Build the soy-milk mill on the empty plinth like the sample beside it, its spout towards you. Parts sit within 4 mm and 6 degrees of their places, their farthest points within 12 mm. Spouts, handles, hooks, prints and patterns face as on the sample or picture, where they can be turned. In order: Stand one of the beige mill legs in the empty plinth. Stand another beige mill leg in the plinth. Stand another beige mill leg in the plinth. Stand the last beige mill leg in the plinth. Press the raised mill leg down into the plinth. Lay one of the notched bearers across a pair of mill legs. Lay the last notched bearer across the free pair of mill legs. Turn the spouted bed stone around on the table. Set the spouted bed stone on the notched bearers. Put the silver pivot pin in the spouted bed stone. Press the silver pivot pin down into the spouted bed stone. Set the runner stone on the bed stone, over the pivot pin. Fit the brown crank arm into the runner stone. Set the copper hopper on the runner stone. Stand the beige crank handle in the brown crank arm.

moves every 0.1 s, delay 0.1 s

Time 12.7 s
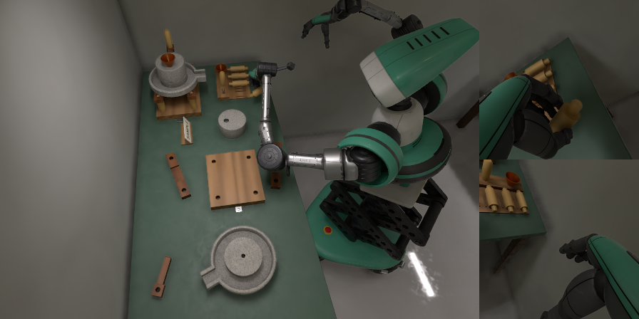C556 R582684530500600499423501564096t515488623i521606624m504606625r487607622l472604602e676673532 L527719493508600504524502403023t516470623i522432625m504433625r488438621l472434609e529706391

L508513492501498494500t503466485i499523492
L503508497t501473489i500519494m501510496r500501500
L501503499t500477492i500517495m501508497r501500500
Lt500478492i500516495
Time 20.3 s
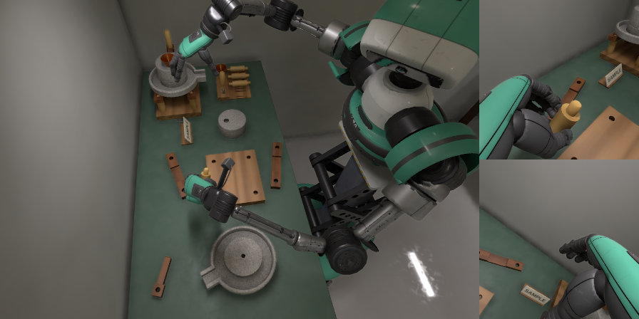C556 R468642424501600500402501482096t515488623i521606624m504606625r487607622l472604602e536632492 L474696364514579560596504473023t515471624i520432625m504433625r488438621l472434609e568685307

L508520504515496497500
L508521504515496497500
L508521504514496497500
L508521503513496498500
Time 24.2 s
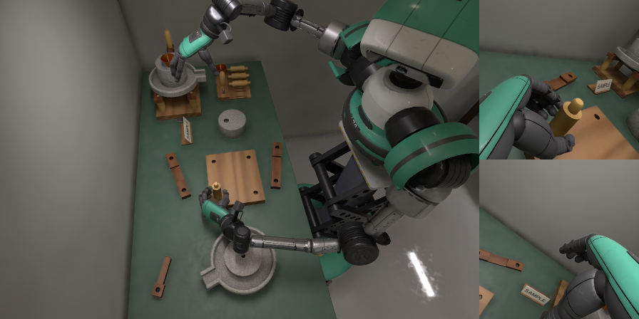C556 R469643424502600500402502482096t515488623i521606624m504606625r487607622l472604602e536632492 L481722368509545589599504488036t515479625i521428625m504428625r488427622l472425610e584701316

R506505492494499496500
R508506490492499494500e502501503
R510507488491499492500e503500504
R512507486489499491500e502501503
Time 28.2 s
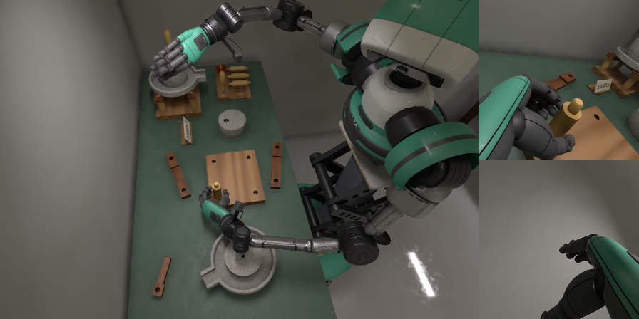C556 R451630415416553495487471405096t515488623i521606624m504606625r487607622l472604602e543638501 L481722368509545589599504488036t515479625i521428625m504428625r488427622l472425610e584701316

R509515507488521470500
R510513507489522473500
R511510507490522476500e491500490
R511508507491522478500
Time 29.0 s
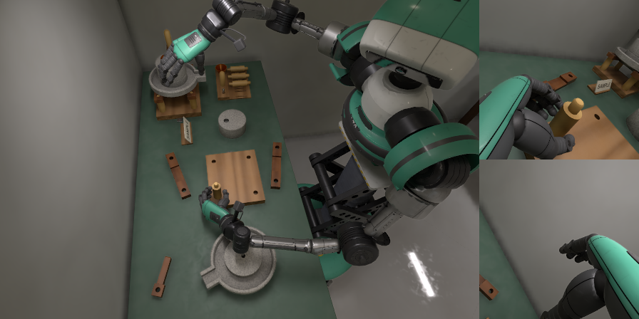C556 R461641421474596505420481443096t515488623i521606624m504606625r487607622l472604602e537636494 L481722368509545589599504488036t515479625i521428625m504428625r488427622l472425610e584701316

R509501505495517488500e494501492
R508501504496516490500
R507501504497514492500
R506500504498511493500
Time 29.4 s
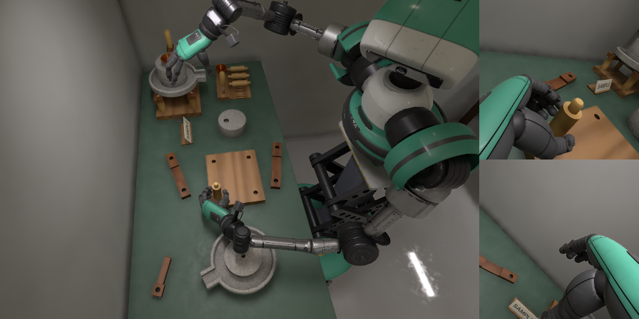C556 R466642423492600502406493466096t515488623i521606624m504606625r487607622l472604602e535636492 L481722368509545589599504488036t515479625i521428625m504428625r488427622l472425610e584701316

R505500503498509494500
R504499502499507496500
R503500501499505498500
R502500501
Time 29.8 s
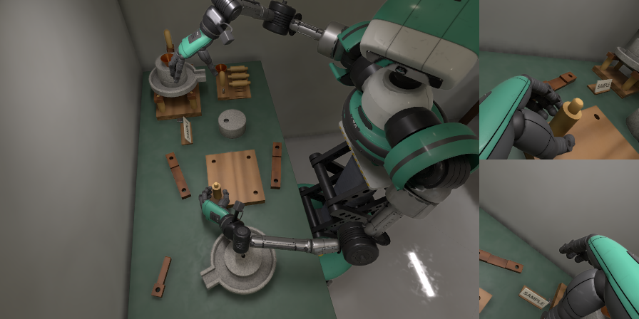C556 R468643424500600500402500480096t515488623i521606624m504606625r487607622l472604602e534635490 L481722368509545589599504488036t515479625i521428625m504428625r488427622l472425610e584701316

R501500501500501499500
hold
hold
R502504505501498500500t500503501i500497501m500497500r500497500l500498501 L500494496
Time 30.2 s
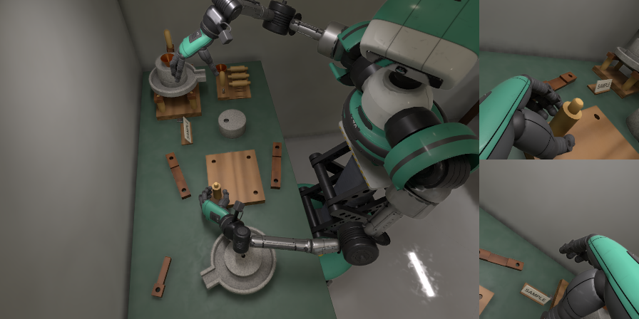C556 R468643424502600500402502482096t515488623i521606624m504606625r487607622l472604602e534635490 L481722368509545589599504488036t515479625i521428625m504428625r488427622l472425610e584701316

R504509512501495501500t500508501i500492501m500491500r500491500l500494503 L500487491
R508517522502490501500t500512501i500489501m500488500r500488500l500492504 L499479485
R511524531503486501500t500512500i500488500m500488500r500488500 L500475479
R514530539504483501500t500511500i500489500m500488500r500488500l500496502 L503471472
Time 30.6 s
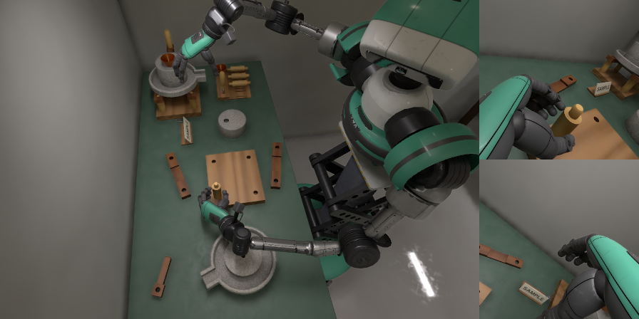C556 R470646429501600502403501475087t515496625i521597626m504598625r488598622l472599605e538637495 L481718364509545589599504489036t515479625i521428625m504428625r488427622l472425610e584700314

R516533543504482502500t500512500i500489500m500488500r500488500l501493503 L506471466
R517534544504481502500t500514500i500488500m500488500r500488500l501488503 L509471460
R517534544504481502500t500512500i500489500m500488500r500488500l501484502 L511474456e508488476
R516535544503481502500t500504500i500498500m500499500r500495500l500490500 L511483457
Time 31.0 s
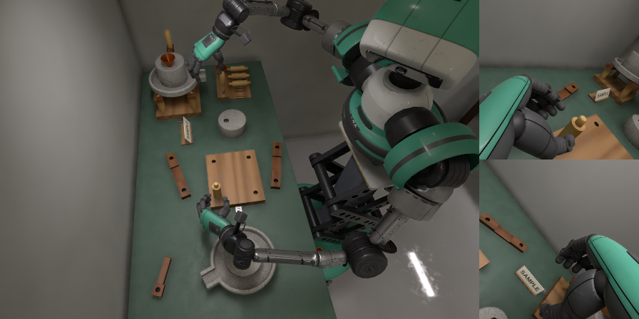C556 R476660446497600507412501452057t515511624i521583626m504583625r488583622l473590609e555641510 L483706351509545589599504489036t515479625i521428625m504428625r488427622l472425610e586697306

R516535544503481502500t501517497i500491499m500495499r500495500l500493499 L510492464
R516535544503481503500t500501500i500496500m500496500l499500500 L507505477
R515534543503481503500t500501500m500495500l500498500 L503510489
R515533543503482503500t500510498i500493499m500496499 L501509497
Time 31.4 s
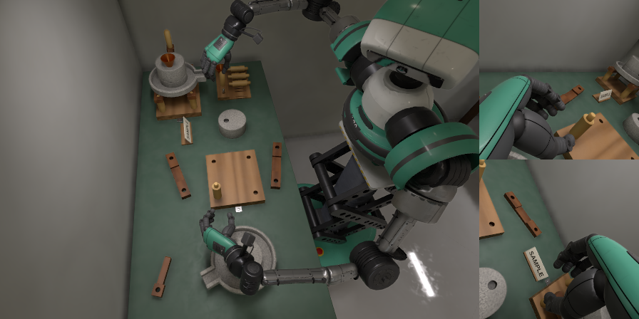C556 R483674464491599510428500430035t516524623i521573625m504576625r488575622l473578609e575637519 L487702337509545589599504489036t515479625i521428625m504428625r488427622l472425610e589694300

R515533543503482503500t500499500i500501500m500499500l500498500
R515533542503482504500i500502500 L500501500
R515533541502482504500m500501501
R515533540502482504500i500501500
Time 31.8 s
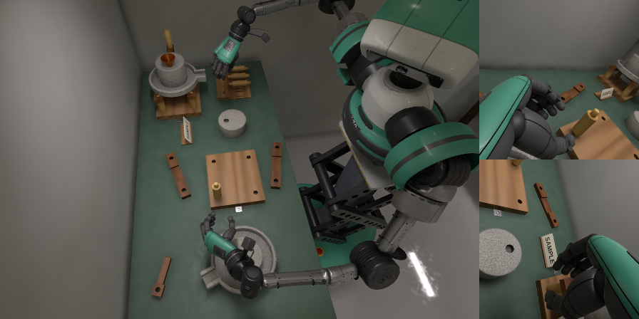C556 R489688481483598510448500415035t515523624i521573625m504573625r488575622l472577609e587632521 L487704336509545589599503488036t515479625i521428625m504428625r488427622l472425610e589694300

R514533540502483503500
R514533539502483503500
R514532538501483504500
R514532537501483504500
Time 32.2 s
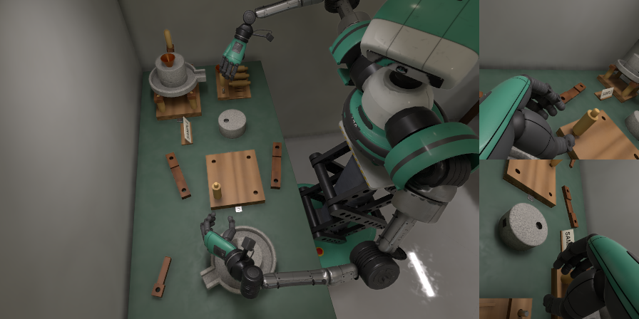C556 R494701497476597507470500405039t515520624i521574625m504574625r488575622l472577609e590631522 L487705336509545589599503488036t515479625i521428625m504428625r488427622l472425610e589694300

R513532537501484504500
R512532536501485503500
R512531534501485503500
R511531531501486503500
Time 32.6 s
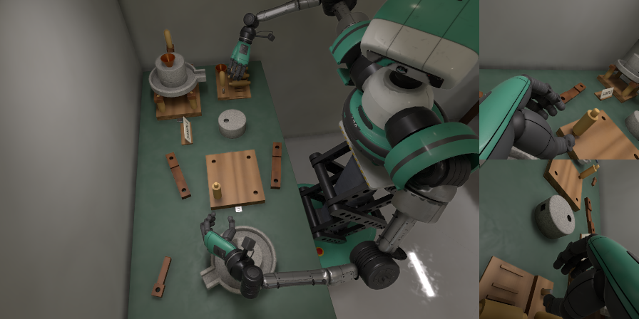C556 R500714513470595502492499400039t515520624i521574625m504574625r488575622l472577609e587635522 L487705336509545589599503488036t515479625i521428625m504428625r488427622l472425610e589694300

R510530528500488503500
R507525520500491502500
R504518512501495501500
R501509505
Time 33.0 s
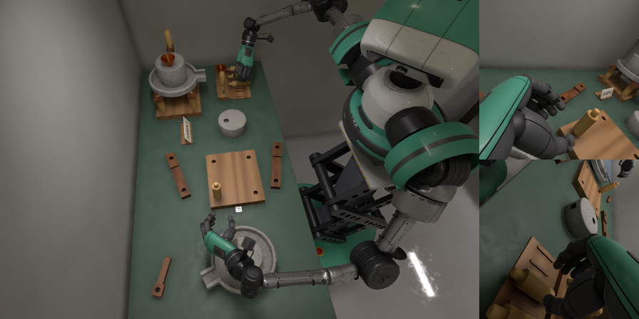C556 R503726524466594496509499400039t515520624i521574625m504574625r488575622l472577609e579640520 L487705336509545589599503488036t515479625i521428625m504428625r488427622l472425610e589694300

hold
R501500499500500500500
hold
R500500500
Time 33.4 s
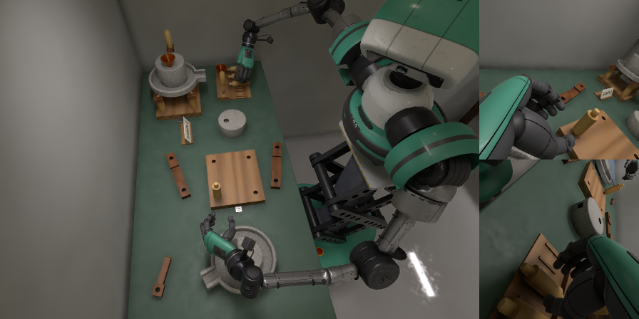C556 R504729525466594496511499401039t515520624i521574625m504574625r488575622l472577609e578641520 L487705336509545589599503488036t515479625i521428625m504428625r488427622l472425610e589694300

hold
hold
R500503499
R501508498
R501513498
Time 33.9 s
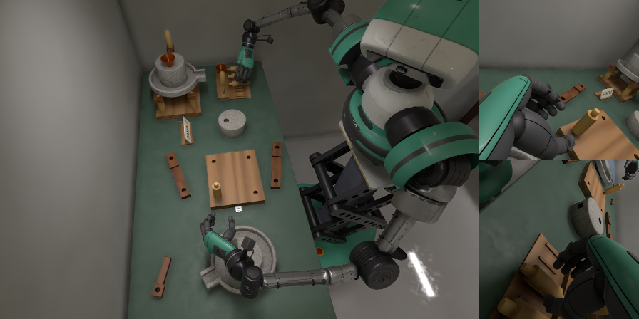C556 R504729525466594496511499401039t515520624i521574625m504574625r488575622l472577609e578641520 L487705336509545589599503488036t515479625i521428625m504428625r488427622l472425610e589694300

R500515499
R500514500500499499500
R500511500
R500506500500500500500
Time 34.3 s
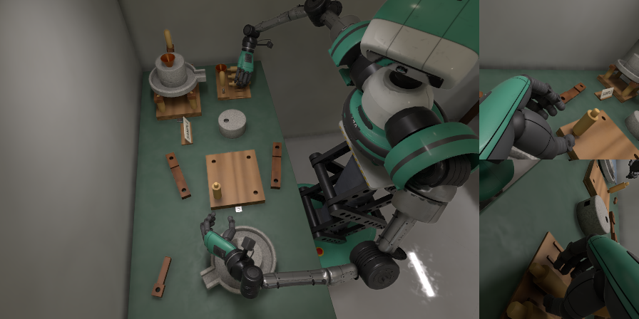C556 R504735524467594495511499401039t515520624i521574625m504574625r488575622l472577609e575644519 L487705336509545589599503488036t515479625i521428625m504428625r488427622l472425610e589694300

hold
hold
Rt500502500i500498500m500497500r500497500l500497500
Rt500508500i500492500m500491500r500491500l500491500
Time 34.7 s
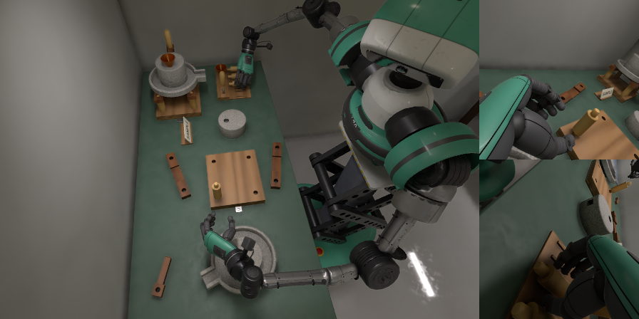C556 R504737524467594495511499401039t515520624i521574625m504574625r488575622l472577609e574644519 L487705336509545589599503488036t515479625i521428625m504428625r488427622l472425610e589694300

Rt500503500i500499500m500499500r500494500l500494500
Rt501517496i500491498m500496498r500495500l500495500
Rt500501500i500497500m500496499r500497500l500497500
Rt500496501i500501500m500495500r500496500l500496500
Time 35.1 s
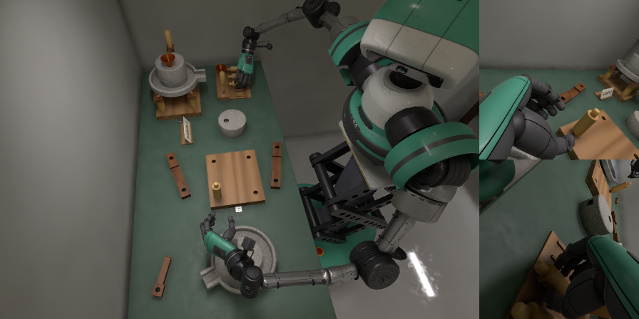C556 R504737524467594495511499401026t516528623i521569625m504569625r488567622l472569609e574644519 L487705336509545589599503488036t515479625i521428625m504428625r488427622l472425610e589694300

Rt501511497i500493498m500497499r500498500l500498500
Rt503531488i499485495m500495497
Rt505543479i499478492m500492496
Rt504539481m500489496r500497499
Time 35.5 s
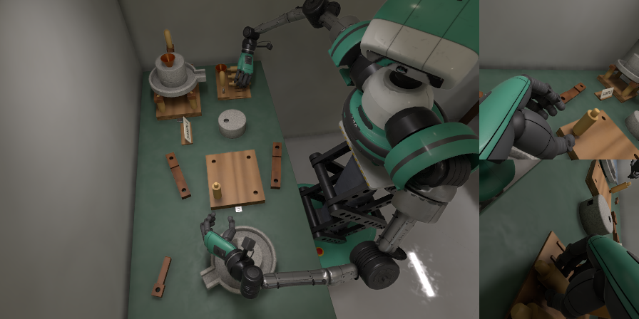C556 R504737524467594495511499401024t516529623i521568625m504568625r488565622l472566609e574644519 L487705336509545589599503488036t515479625i521428625m504428625r488427622l472425610e589694300

Rt504537482i500475492m501487496r501492497l500499500
Ri500474491
Rr500494498
R501499500i498475491r500496499
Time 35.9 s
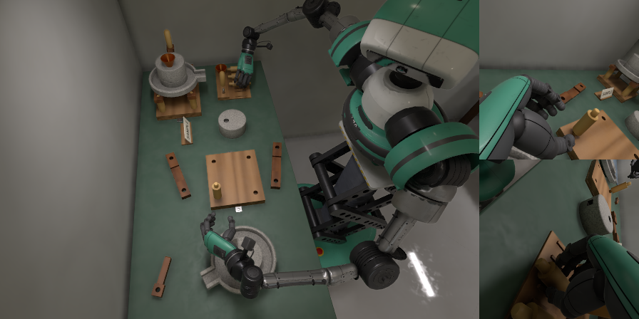C556 R504736524467594495511499401023t517531623i522569625m504568625r488563621l472566609e574644519 L487705336509545589599503488036t515479625i521428625m504428625r488427622l472425610e589694300

R501493500
R500486499
R500477493500501498500
R501471486500503496500
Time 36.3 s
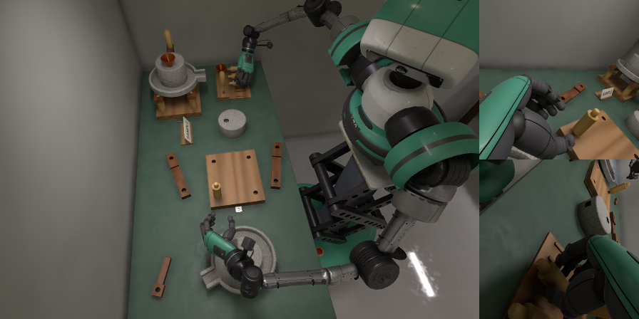C556 R504734524467594495511499401023t517531623i522569625m504568625r488563621l472565609e576643519 L487705336509545589599503488036t515479625i521428625m504428625r488427622l472425610e589694300

R502471476500504493500
R501475468500506490500
R501480461500507488500
R501483458499508487500
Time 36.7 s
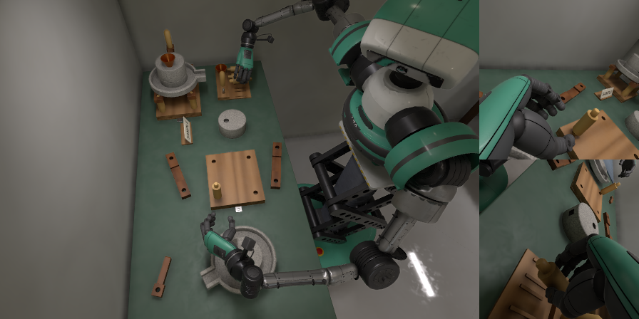C556 R505723515475597498505499400023t517531623i522569625m504568625r488563621l472565609e582638521 L487705336509545589599503488036t515479625i521428625m504428625r488427622l472425610e589694300

R502485456499508487500
R502487454498508486500
R502488453497508486500
R502490452497509485500t502537482r501496499
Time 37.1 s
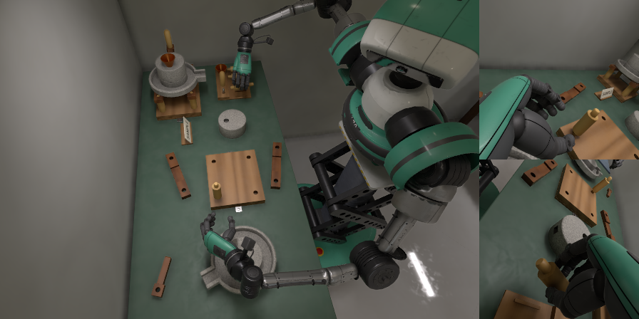C556 R506717497494600499494498400023t517531623i522569625m504568625r488563621l472565609e583636521 L487705336509545589599503488036t515479625i521428625m504428625r488427622l472425610e589694300

R502490450497509485500
R502491449496509485500
R502492449495510485500
R502493448495510485500
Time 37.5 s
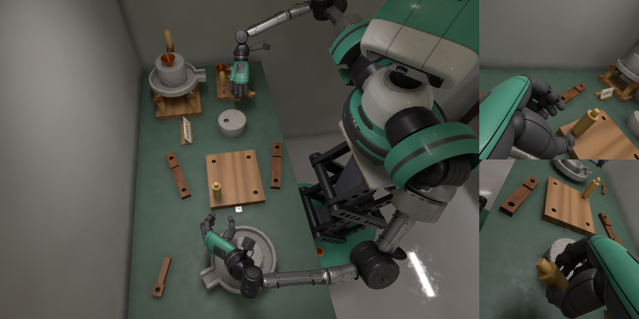C556 R508713477514599494481497402023t516531623i522568625m504568625r488563621l472565609e578638520 L487705336509545589599503488036t515479625i521428625m504428625r488427622l472425610e589694300

R503493447494510485500
R503493447494510484500
R503494447493510484500
R502495446493510485500e480509492
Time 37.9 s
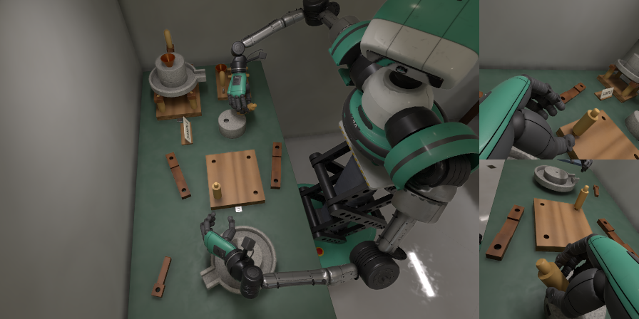C556 R509710455534593483467495406023t516531623i522568625m504568625r488563621l472565609e571643518 L487705336509545589599503488036t515479625i521428625m504428625r488427622l472425610e589694300

R503496447492510486500e481509491
R503496448492510486500e481509490
R504497449491510486500
R503498450491510487500
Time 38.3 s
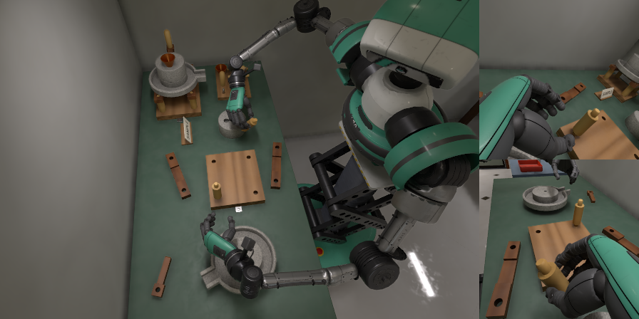C556 R511708433549581468453494412023t516531623i522568625m504568625r488563621l472565609e563647514 L487704336509545589599503488036t515479625i521428625m504428625r488427622l472425610e589694300

R504499451491509488500 L500500500
R504500452491509489500
R504501454491509489500
R504502456490509490500e486514487
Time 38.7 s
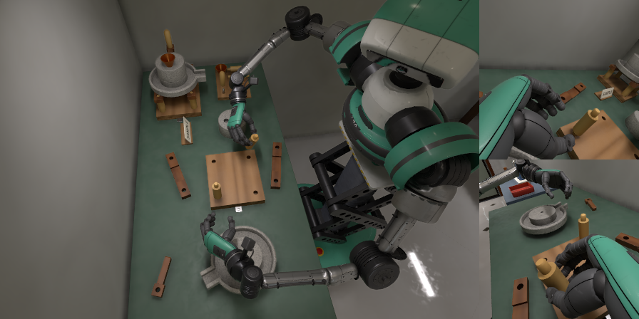C556 R513707411558566452441493420023t516531623i522568625m504568625r488563621l472565609e556653509 L487705336509545589599503488036t515479625i521428625m504428625r488427622l472425610e589694300

R504503457490509490500
R503505458491508491500
R504507460491508491500e495529483
R504510462491508492500e500536482
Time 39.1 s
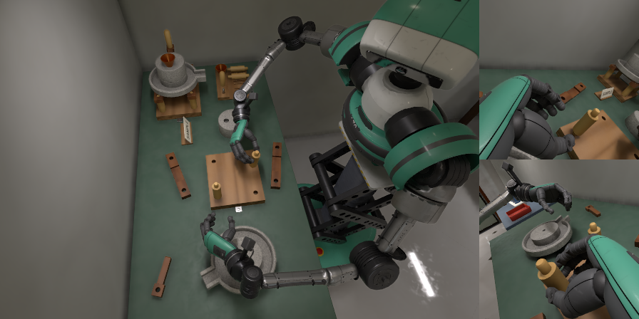C556 R514707393560550438431493428023t516531623i522568625m504568625r488563621l472565609e551660503 L487705336509545589599503488036t515479625i521428625m504428625r488427622l472425610e589695300

R504514465492507493500e505539481
R503518470493506495500t502536483m500487495e507538480
R502518480495504497500e509531484
R502517490497503498500e508521489
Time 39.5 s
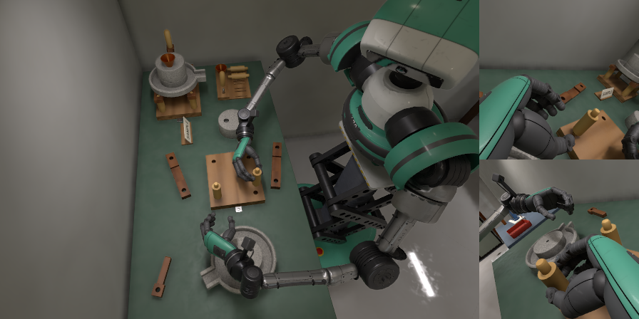C556 R515712378558536427424492436023t516530623i522568625m504568625r488563621l472565609e551675495 L487704336509545589599503488036t515479625i521428625m504428625r488427622l472425610e589694300

R501510497e504509495
R500503500e501502499
hold
hold
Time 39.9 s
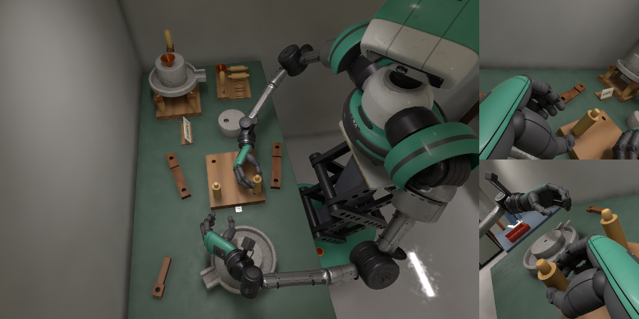C556 R516717375557533424422492438023t516530623i522568625m504568625r488563621l472565609e553680492 L487705336509545589599503488036t515479625i521428625m504428625r488427622l472425610e589694300

R500500500501500500500
R500500500503500501500
R499501501503500501500
R499501501503500501500
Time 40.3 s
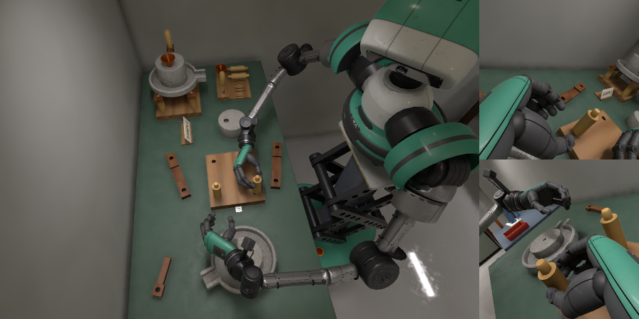C556 R516717375556535425422493438023t516530623i522568625m504568625r488563621l472565609e553679493 L487705336509545589599503488036t515479625i521428625m504428625r488427622l472425610e589694300

R500502501503500500500
R500501501503500501500
R499503501503500501500
R500505500
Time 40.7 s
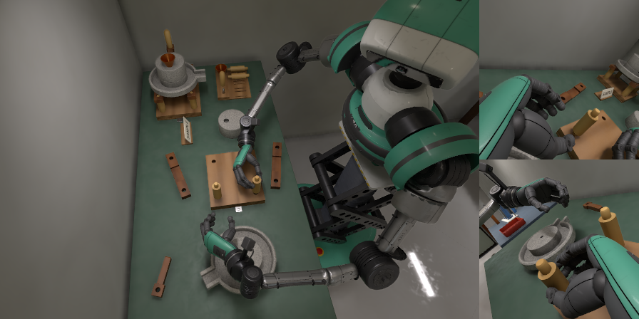C556 R515718376556539427422495438023t516530623i522568625m504568625r488563621l472565609e552678493 L487705336509545589599503488036t515479625i521428625m504428625r488427622l472425610e589694300

R500507500501500500500
R500508500
R500506500
hold
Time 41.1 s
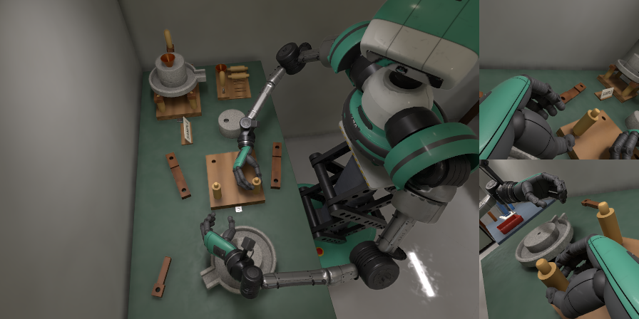C556 R515721376556540427422496437023t516530623i522568625m504568625r488563621l472565609e551678492 L487705336509545589599503488036t515479625i521428625m504428625r488427622l472425610e589694300

hold
hold
R500504500
R500507500
R500510500t503535484r500497499
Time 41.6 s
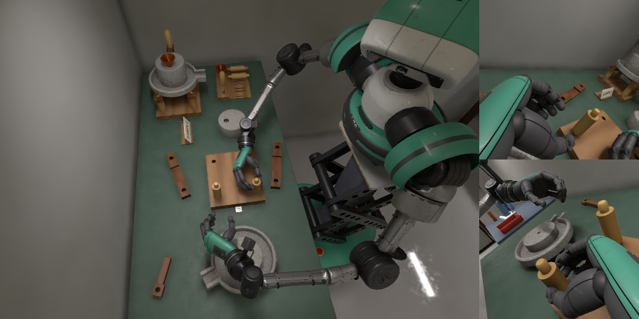C556 R515722376556540427422496438023t516530623i522568625m504568625r488563621l472565609e552679492 L487705336509545589599503488036t515479625i521428625m504428625r488427622l472425610e589694300

R501509500
R501507500
hold
hold
